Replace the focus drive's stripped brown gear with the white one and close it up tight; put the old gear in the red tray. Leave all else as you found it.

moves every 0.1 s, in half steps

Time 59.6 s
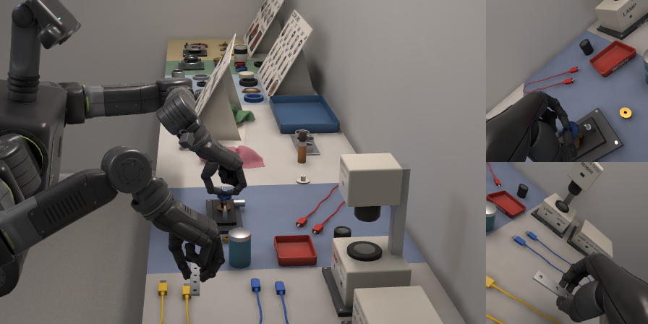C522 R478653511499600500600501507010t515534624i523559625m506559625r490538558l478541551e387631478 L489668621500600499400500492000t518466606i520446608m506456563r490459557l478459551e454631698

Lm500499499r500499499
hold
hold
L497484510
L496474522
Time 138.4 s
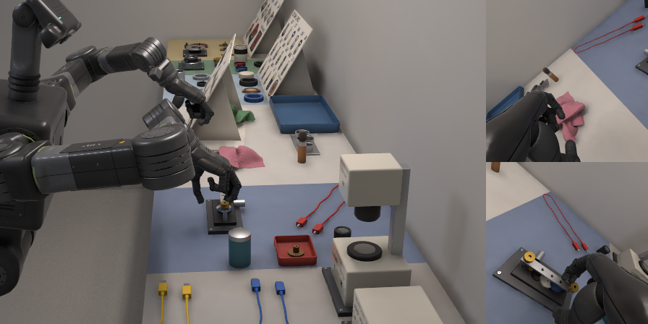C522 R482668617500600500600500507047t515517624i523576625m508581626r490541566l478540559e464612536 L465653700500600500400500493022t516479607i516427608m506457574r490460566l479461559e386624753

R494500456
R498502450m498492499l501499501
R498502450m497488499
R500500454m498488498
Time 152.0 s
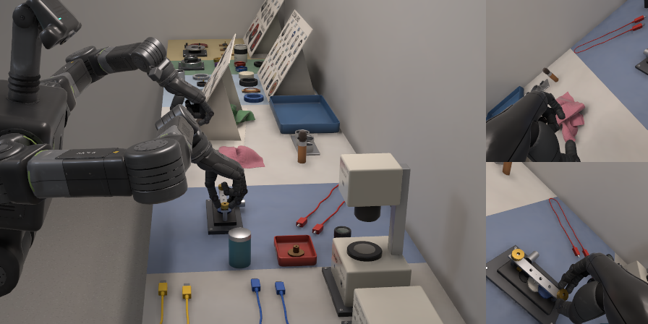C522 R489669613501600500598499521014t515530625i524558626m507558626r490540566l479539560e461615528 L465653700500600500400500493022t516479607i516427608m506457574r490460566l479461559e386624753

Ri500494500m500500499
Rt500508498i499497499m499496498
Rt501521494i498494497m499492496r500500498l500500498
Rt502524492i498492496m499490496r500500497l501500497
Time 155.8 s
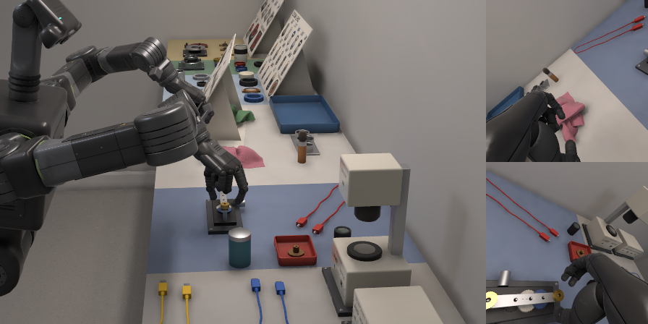C522 R489664612500600501590500456045t514517624i524577625m505576625r490541561l478540555e463603544 L465653700500600500400500493022t516479607i516427608m506457574r490460566l479461559e386624753

R489448421500490500500r500499505l500500503
R489452395500482500500r500500502l500500502
R486468379500478500500r500500502
R485480373500476500500
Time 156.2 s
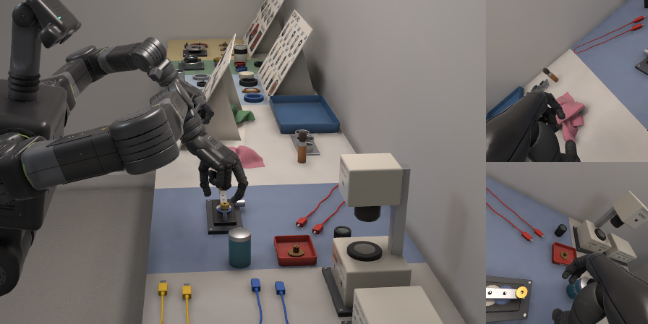C522 R487656595500600501593500464050t515514624i524579625m506579625r490540565l478540558e455601525 L465653700500600500400500493022t516479607i516427608m506457574r490460566l479461559e386624753

R483490369498476500500l501500501
R485494371498476500500
R485496369500476500500l501499501
R485496369500476500500
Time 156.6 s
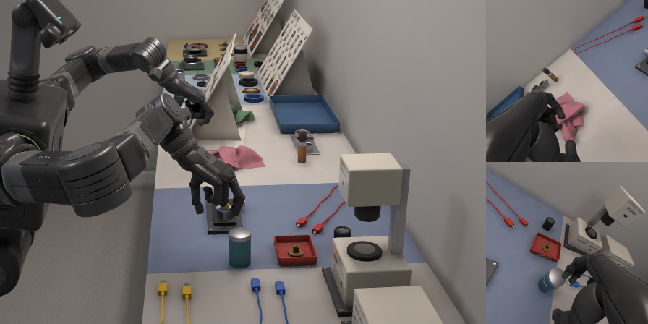C522 R485654571500600500598500479050t515514624i524579625m506579625r490540566l479539559e438609499 L465653700500600500400500493022t516479607i516427608m506457574r490460566l479461559e386624753

R485496369500478500500
R485496367498476500500
R483496367500476500500
R483496369500476500500
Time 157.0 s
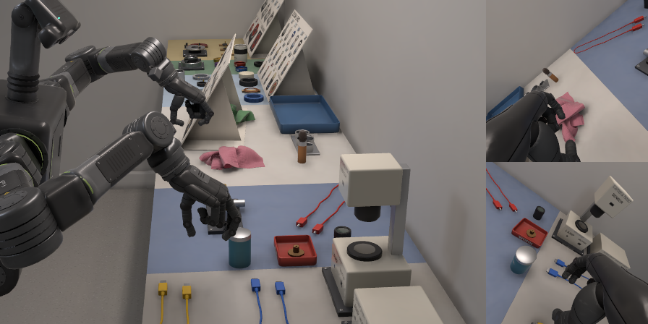C522 R482654547500600501600500494050t515514624i524579625m506579625r490540566l479539560e413620483 L465653700500600500400500493022t516479607i516427608m506457574r490460566l479461559e386624753

R485496369500478500500
R485496373498480500500
R488496383
R489498397e438532497
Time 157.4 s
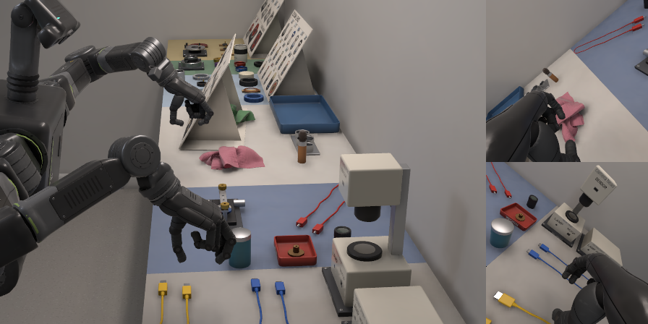C522 R479653523500600501600500507050t515514624i524579625m506579625r490540566l479539560e393629479 L465653700500600500400500493022t516479607i516427608m506457574r490460566l479461559e386624753

R491498418e456526502
R493498440e472520500
R495496466
hold
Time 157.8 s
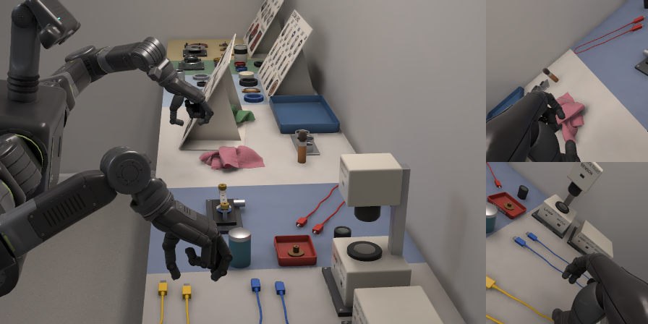C522 R478653510500600501600500507050t515514624i524579625m506579625r490540566l479539560e387633478 L465653700500600500400500493022t516479607i516427608m506457574r490460566l479461559e386624753

hold
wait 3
R500498502
R502498504
hold
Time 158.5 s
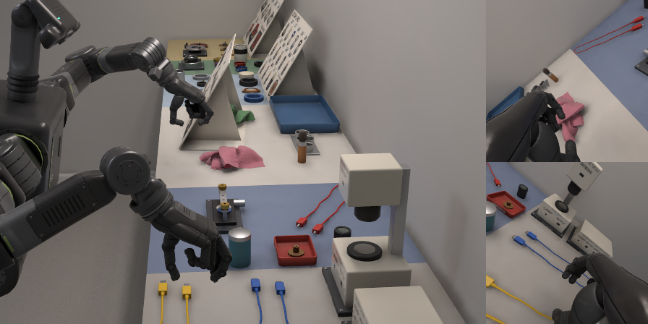C522 R478653510500600500600500507050t515514624i524579625m506579625r490540566l479539560e387633478 L465653700500600500400500493022t516479607i516427608m506457574r490460566l479461559e386624753

hold
hold
hold
hold
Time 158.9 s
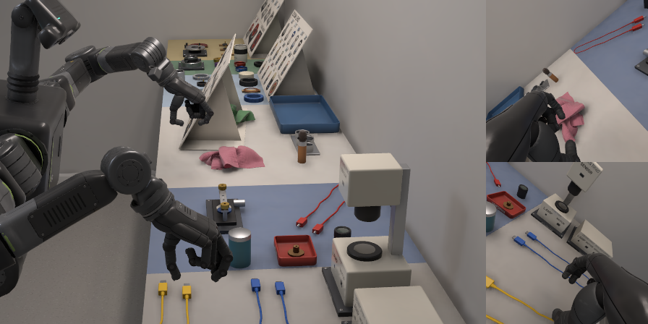C522 R478653510500600500600500507050t515514624i524579625m506579625r490540566l479539560e388633478 L465653700500600500400500493022t516479607i516427608m506457574r490460566l479461559e386624753

hold
hold
hold
hold
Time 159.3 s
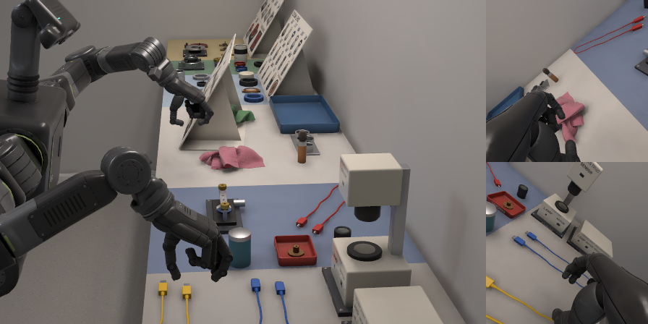C522 R478653510500600500600500507050t515514624i524579625m506579625r490540566l479539560e388633478 L465653700500600500400500493022t516479607i516427608m506457574r490460566l479461559e386624753

done
